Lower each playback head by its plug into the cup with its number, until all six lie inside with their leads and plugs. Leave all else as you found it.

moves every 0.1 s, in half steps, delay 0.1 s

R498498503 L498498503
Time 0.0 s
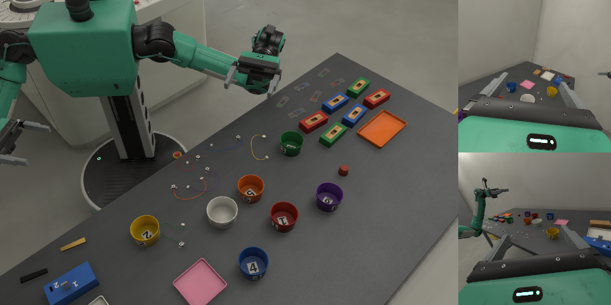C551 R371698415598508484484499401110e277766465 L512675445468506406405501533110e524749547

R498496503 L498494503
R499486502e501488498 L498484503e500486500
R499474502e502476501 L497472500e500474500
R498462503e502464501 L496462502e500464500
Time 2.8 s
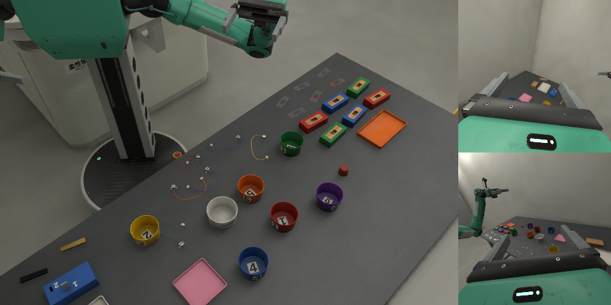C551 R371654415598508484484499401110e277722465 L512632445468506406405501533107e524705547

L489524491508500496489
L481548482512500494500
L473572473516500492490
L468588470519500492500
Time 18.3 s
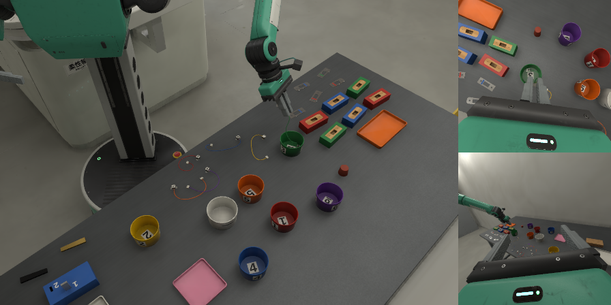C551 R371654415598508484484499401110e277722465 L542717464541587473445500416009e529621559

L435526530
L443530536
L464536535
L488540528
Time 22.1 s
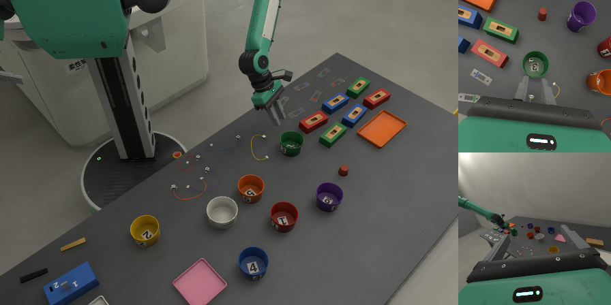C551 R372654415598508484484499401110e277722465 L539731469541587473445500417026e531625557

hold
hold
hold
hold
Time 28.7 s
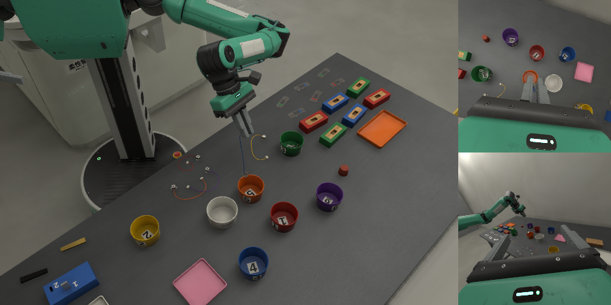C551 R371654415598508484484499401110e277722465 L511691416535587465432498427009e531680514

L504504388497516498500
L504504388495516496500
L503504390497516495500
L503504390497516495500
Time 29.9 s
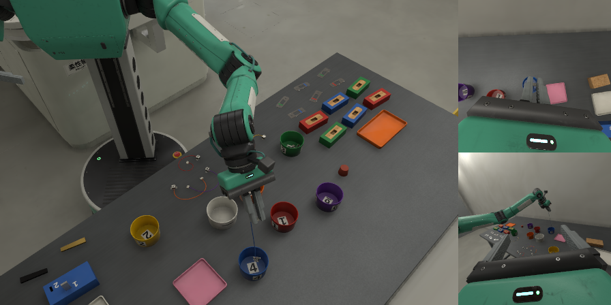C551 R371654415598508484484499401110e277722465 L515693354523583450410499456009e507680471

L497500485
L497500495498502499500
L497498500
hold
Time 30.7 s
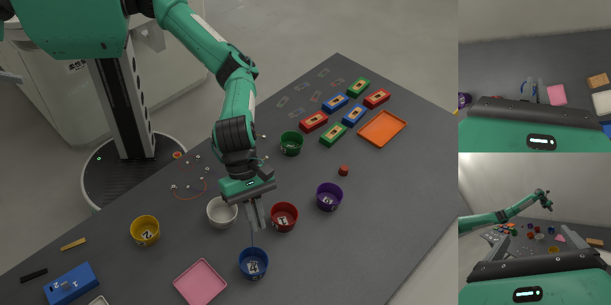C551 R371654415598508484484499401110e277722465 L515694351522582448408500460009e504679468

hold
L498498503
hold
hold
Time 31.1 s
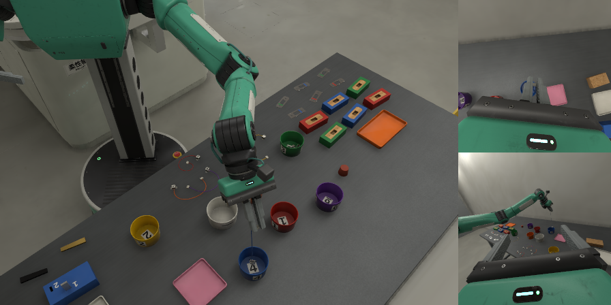C551 R371654415598508484484499401110e277722465 L515694351522582448408500460009e504679468

hold
hold
L498496503
hold
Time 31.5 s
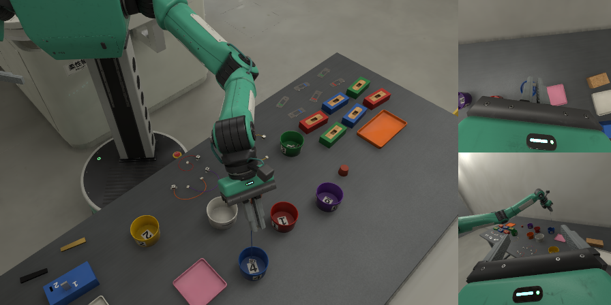C551 R371654415598508484484499401110e277722465 L514694351522582448408500460009e504679468

hold
hold
hold
hold
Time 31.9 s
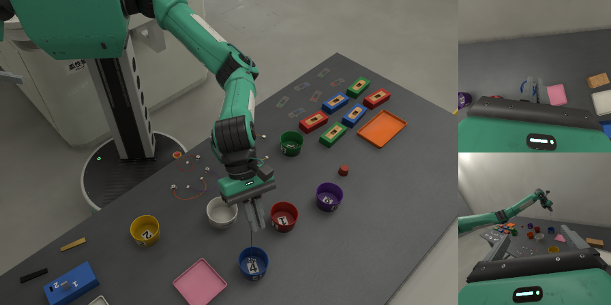C551 R371654415598508484484499401110e277722465 L514694351522582448408500460009e504679468

hold
L494508508
L489522514501502498500
L481538521
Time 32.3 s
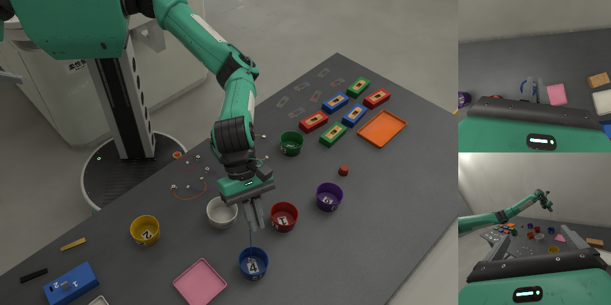C551 R371654415598508484484499401110e277722465 L514695351522582448408500460009e505679469

L476548524
L478556518
L487554507
L505540484
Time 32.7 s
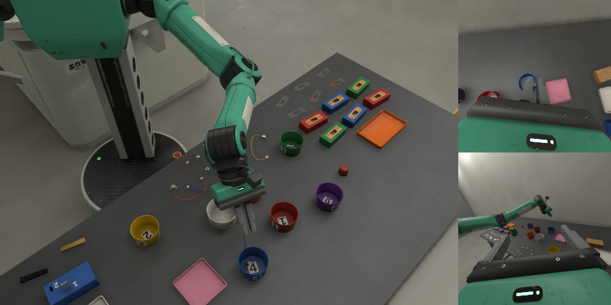C551 R371654415598508484484499401110e277722465 L510708355522582448408500461009e507687474

L525528461
L536518452
L541512451
L546510458496500499500
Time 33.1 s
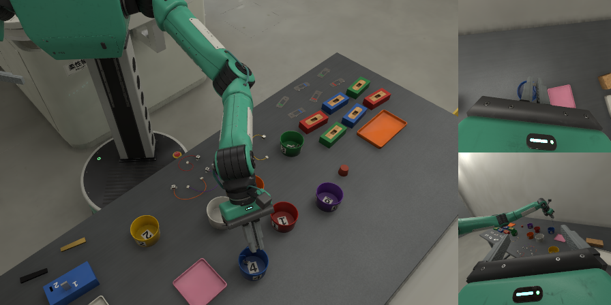C551 R371654415598508484484499401110e277722465 L516714346522583449408500461009e502685469

L550512463492500497500
L555516472489500494500
L553518481488500493500
L535530495489500494500
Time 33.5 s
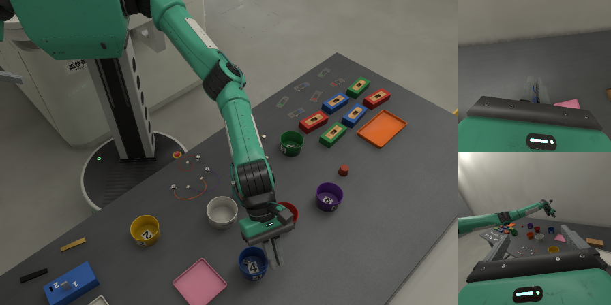C551 R371654415598508484484499401110e277722465 L527718338524580444408500461009e495681461

L512540507492500497500
L484544520500500500500
L463540527508500503500
L455540531512500504500
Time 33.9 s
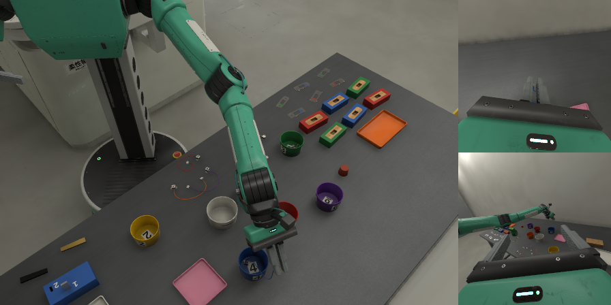C551 R371654415598508484484499401110e277722465 L527728341524579443408500461009e497687465

L457542535512500504500
L460544537509500505500e503536522
L463544540e508542529
L466548537
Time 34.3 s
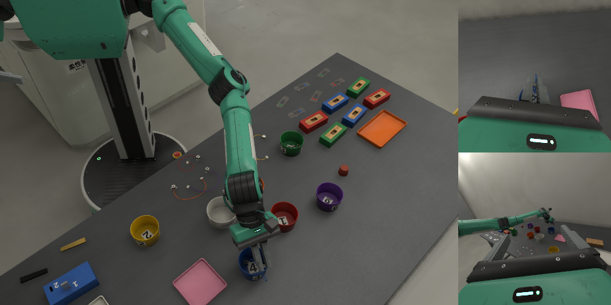C551 R371654415598508484484499401110e277722465 L519737347522583448408500461009e498692469

L471548530
L481546518
L492540507
L496526502
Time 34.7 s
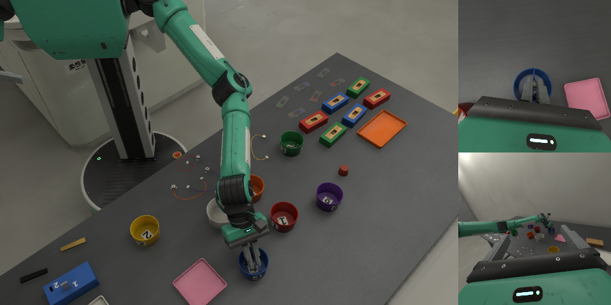C551 R371654415598508484484499401110e277722465 L514748352522583448408500461009e500700475

L498514503
L499506504
hold
hold
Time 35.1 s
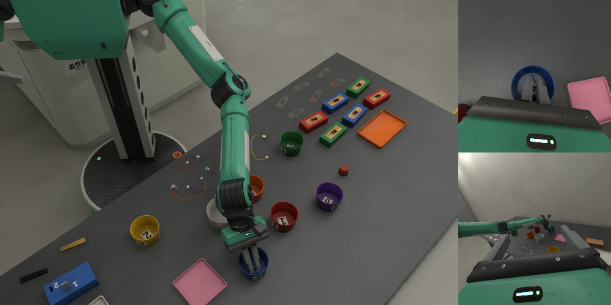C551 R371654415598508484484499401110e277722465 L514751352522583449408500460009e499701475

hold
L497496500500500500510
L499496502500500500508
hold
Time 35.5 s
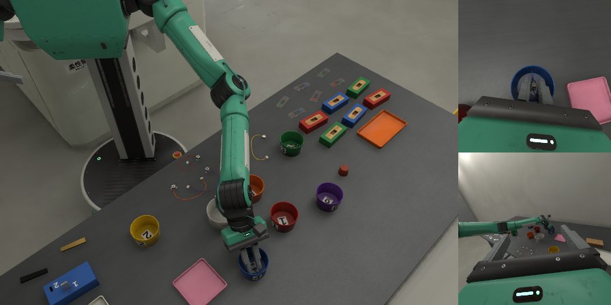C551 R371654415598508484484499401110e277722465 L514751352522583449408500461019e499701475

hold
L494484511
L489464524
L482442539500500500503
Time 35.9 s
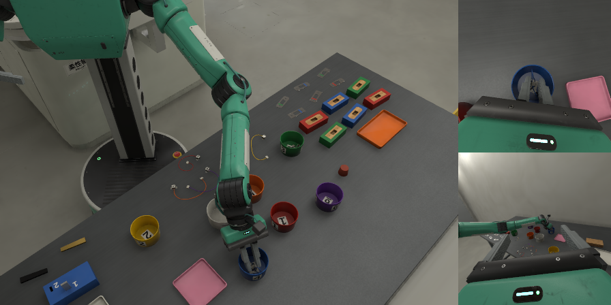C551 R371654415598508484484499401110e277722465 L514749354522583449408500460017e500701475

L476424550
L474426556500500500506
L473442560
L478464547
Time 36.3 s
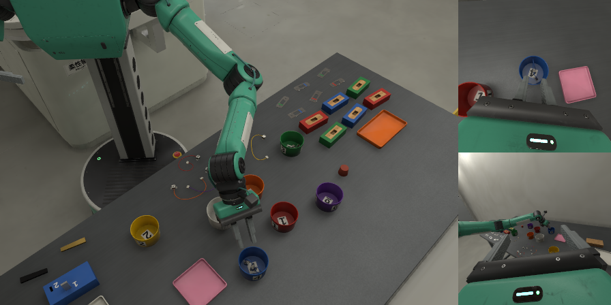C551 R371654415598508484484499401110e277722465 L509734364523582448408500460026e509699484

L490486523
L495496506
L499498502
hold
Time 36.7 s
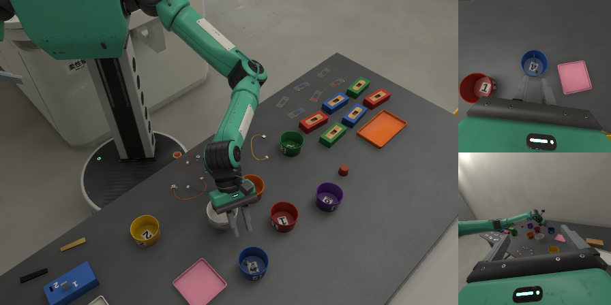C551 R371654415598508484484499401110e277722465 L507732368522583448408500460026e513698489

hold
hold
L499496502
L499496502
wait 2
L486496517500492500500
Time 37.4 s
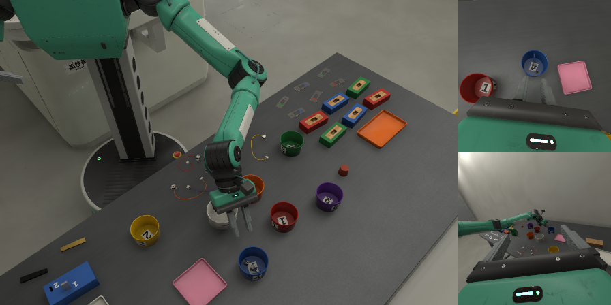C551 R371654415598508484484499401110e277722465 L507731368522583448408500461026e513698489

L473498534500484503500
L454500558500478503500
L439500577503472502500
L433500585503468502500
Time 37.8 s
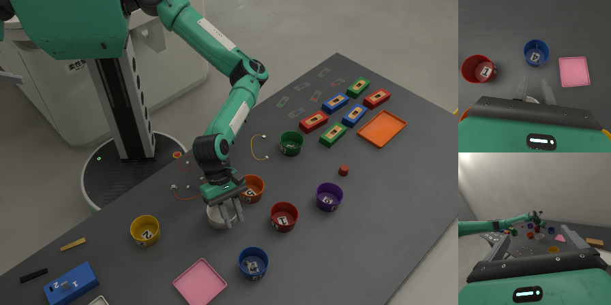C551 R371654415598508484484499401110e277722465 L499732380529584453416499446026e514701493

L431500583503468502500
L433502585505468504500
L433502585503468505500e498506503
L433504585502468504500e507482495
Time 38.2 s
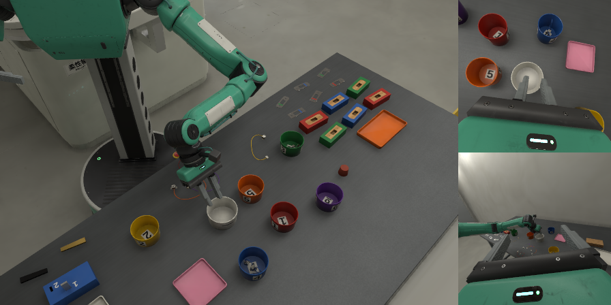C551 R371654415598508484484499401110e277722465 L486732396536585462429499430026e513704496

L433510585503468502500e510472487
L437524583505468504500e505474484
L442540576506468505500e499482482
L453552562505468504500e493490479
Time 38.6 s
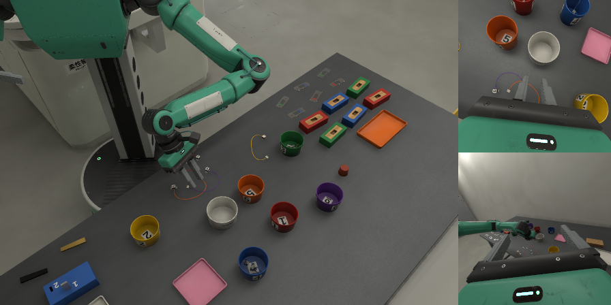C551 R371654415598508484484499401110e277722465 L471737415542587475450499414026e516699494

L465558547502470504500e491496480
L476546530502478504500e491498483
L486528517503486502500e492500488
L495512509e493500492
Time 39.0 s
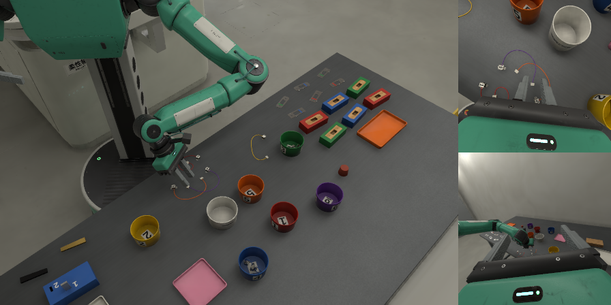C551 R371654415598508484484499401110e277722465 L466747422544588483464499407026e515698492

hold
L499498502500498500500
hold
hold
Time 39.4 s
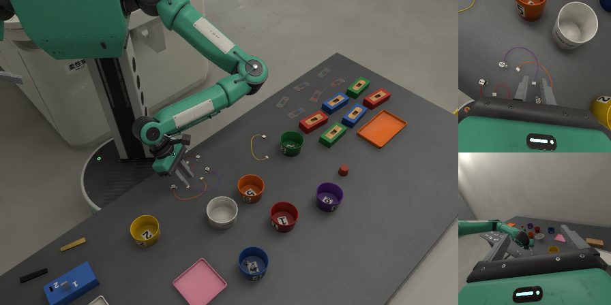C551 R371654415598508484484499401110e277722465 L466748422544588484467500406026e514698491

hold
hold
L502498501
hold
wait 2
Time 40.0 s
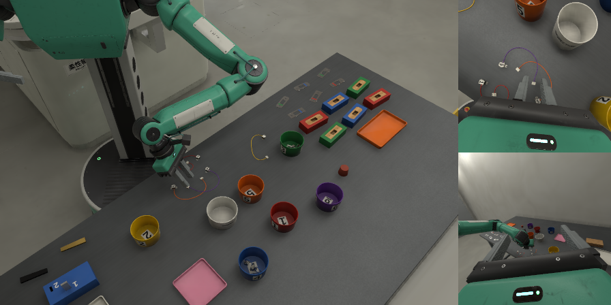C551 R371654415598508484484499401110e277722465 L466748422544588484467500406026e514698491

L500514500500504500491e501492496
L500528500e502486491
L500528500500504500500
L500522500
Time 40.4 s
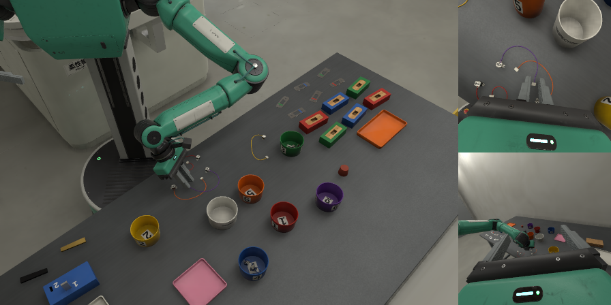C551 R371654415598508484484499401110e277722465 L466752422544588484465500406017e515697490

L499514502
L499508502
hold
hold
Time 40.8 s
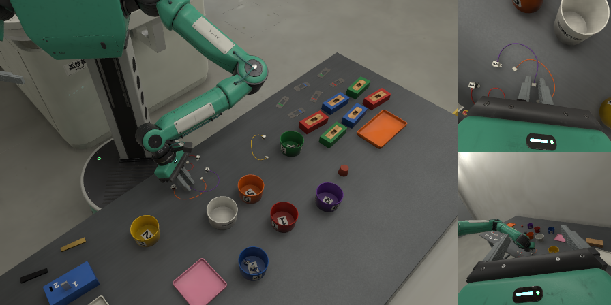C551 R371654415598508484484499401110e277722465 L466755422544588483464500407017e514697490

L499498502500500500483
hold
hold
hold
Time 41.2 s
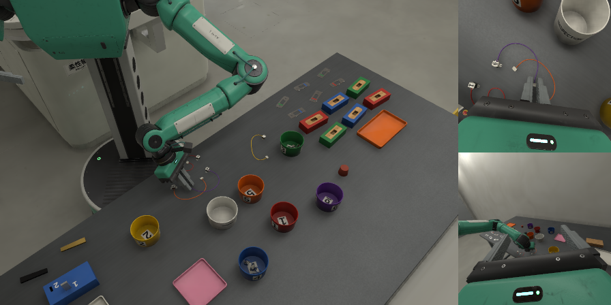C551 R371654415598508484484499401110e277722465 L466755422544588483464500407009e514698490

hold
hold
L499478504
L502454507
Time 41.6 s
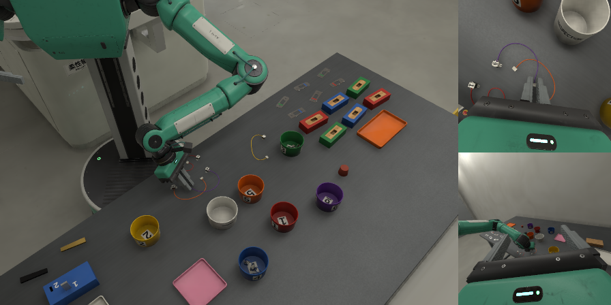C551 R371654415598508484484499401110e277722465 L466755422544588484464500407009e514698490

L512428514
L521410525
L533404536500502500500
L539408544500504500500
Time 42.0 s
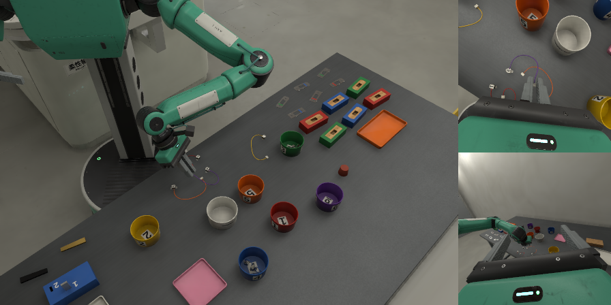C551 R371654415598508484484499401110e277722465 L470739425543588483463500407009e518692493

L542410546498504499500
L542410544500506497500e538442545
L540408537500508497500
L537404527500508497500
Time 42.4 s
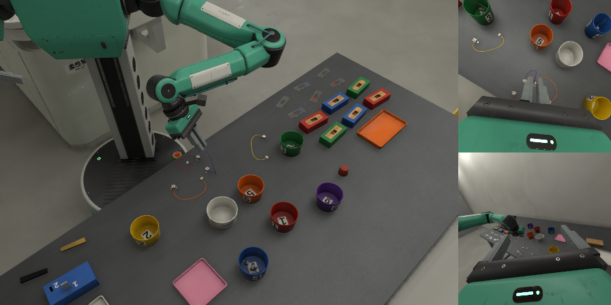C551 R371654415598508484484499401110e277722465 L479719435543588480459499409009e527680503

L534398515500506497500
L534400502501506498500
L550412489500508500500
L570432479498508499500
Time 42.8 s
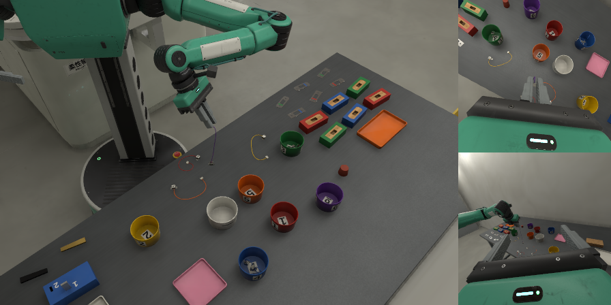C551 R371654415598508484484499401110e277722465 L487698436543587477454500411009e532670509

L588460476498508496500
L598482473498508496500
L599496472497508498500
L600502470497508498500
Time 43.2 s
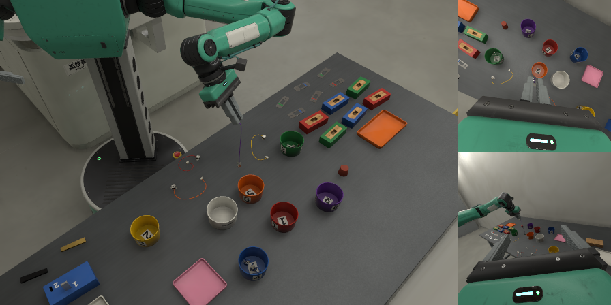C551 R371654415598508484484499401110e277722465 L507691430543587474448500414009e535664519

L600502470497508498500
L600502470500508497500
L600504470500508497500
L600504470497508498500
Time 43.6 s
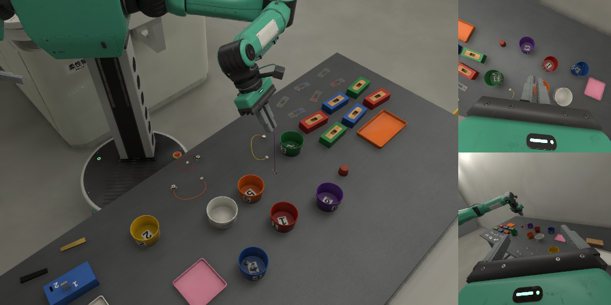C551 R371654415598508484484499401110e277722465 L532692422542586471443500418009e536662527

L600502470497508498500
L599502472498508496500
L591504473498508496500
L582504473498508496500
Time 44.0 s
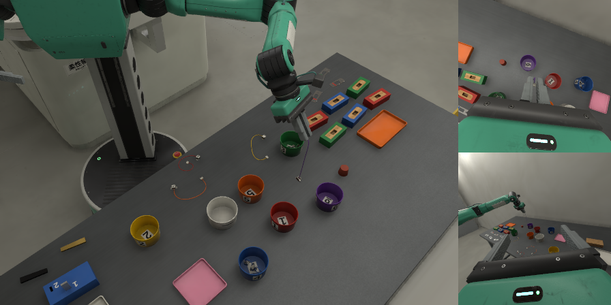C551 R371654415598508484484499401110e277722465 L552693416541585468438500421009e536662527

L573502476498508496500
L562500480497508498500e498500480
L547500486497508498500
L534500489498508496500
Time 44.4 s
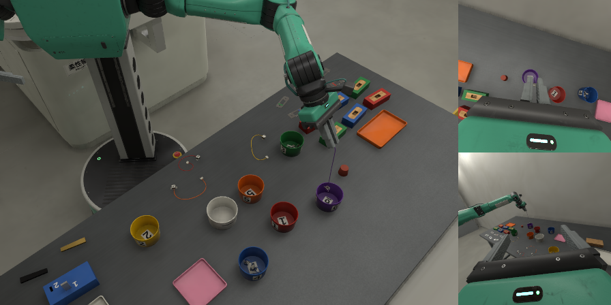C551 R371654415598508484484499401110e277722465 L569694411540584463433499426009e536662524

L522500492
L512498497500502500500
L504498501500502500500
hold
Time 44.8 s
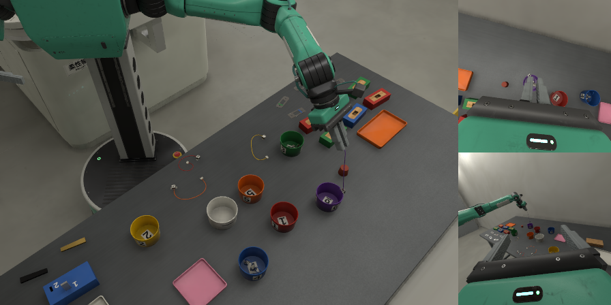C551 R371654415598508484484499401110e277722465 L572694409540584462431500427009e536663522

hold
hold
hold
hold
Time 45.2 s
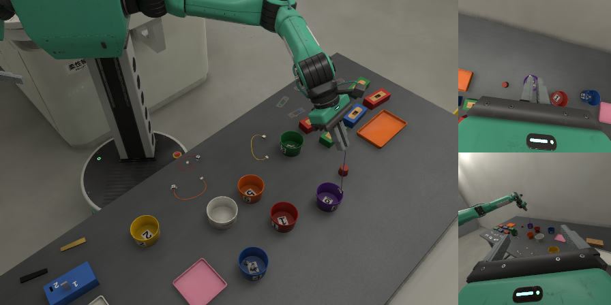C551 R371654415598508484484499401110e277722465 L572694410540584462431500428009e536663522

L496496502
hold
hold
hold
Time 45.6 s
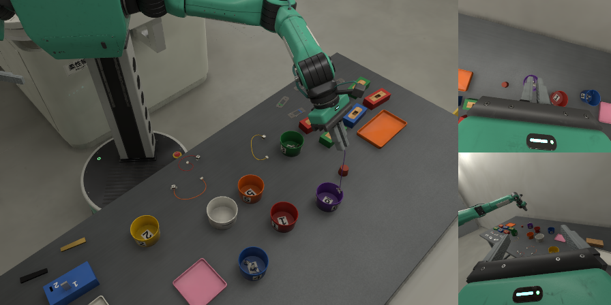C551 R371654415598508484484499401110e277722465 L572694409540584462431500428009e536663522

hold
hold
hold
hold
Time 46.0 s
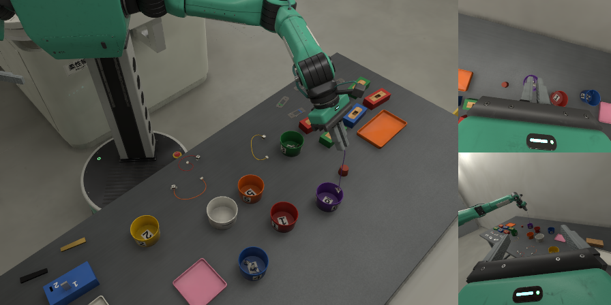C551 R371654415598508484484499401110e277722465 L572694409540584462431500428009e536663522

hold
hold
hold
hold
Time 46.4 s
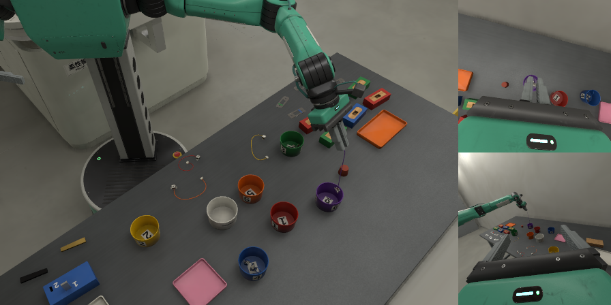C551 R371654415598508484484499401110e277722465 L572694409540584462431500428009e536663522

hold
hold
hold
hold
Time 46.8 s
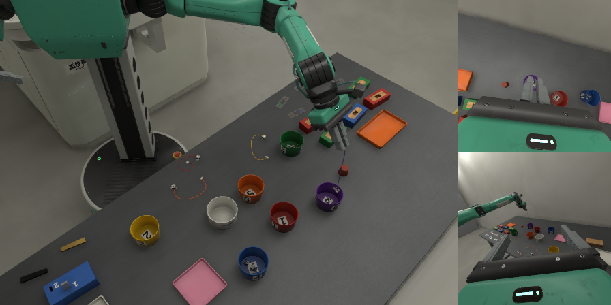C551 R371654415598508484484499401110e277722465 L572694409540584462431500428009e536663522

hold
L502508507
L510524513498498499500
L521544519
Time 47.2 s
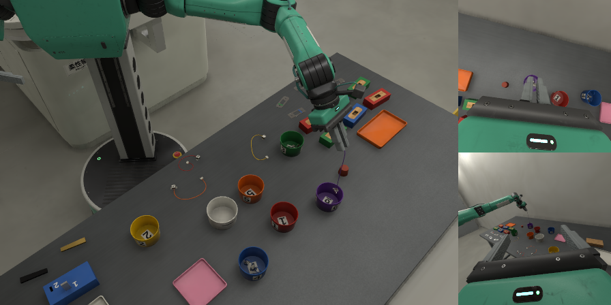C551 R371654415598508484484499401110e277722465 L573696410540584462431500427009e536663523

L522556520
L506556505
L483548486
L458534469
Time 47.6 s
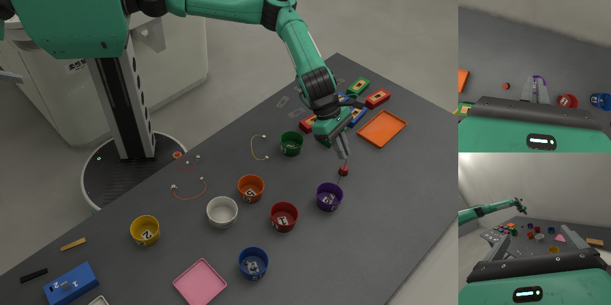C551 R371654415598508484484499401110e277722465 L576708412540583462432500427009e536664526

L439520461
L431516465
L430520472
L430528485
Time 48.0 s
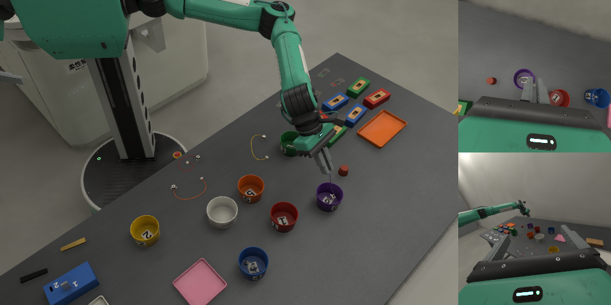C551 R371654415598508484484499401110e277722465 L563714404541583462432500427009e535668520

L427534496500502500500
L430536508
L441540520
L475542529
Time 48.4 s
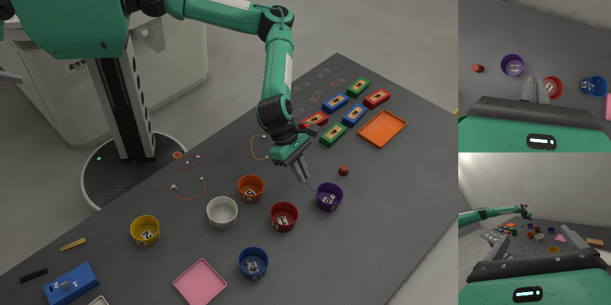C551 R371654415598508484484499401110e277722465 L547723404541583462431500427009e534671519

L513540528
L547532522
L565524511
L574518503
